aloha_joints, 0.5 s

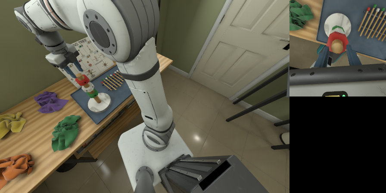R joints -30 12 93 0 74 166, 485 247 325, 1 1 -100, 69 -72 0, 41. Torso joints 505. Base. Camera -15 117 673, 48 -26 -84, -47 -88 0
[-0.523, 0.214, 1.620, 0.005, 1.298, 2.897, 0.38, 0.505, 0.000, 0.000, 0.000]

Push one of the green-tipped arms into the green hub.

[-0.357, 0.231, 1.561, 0.206, 1.275, 1.931, 0.38, 0.505, 0.000, 0.000, 0.000]
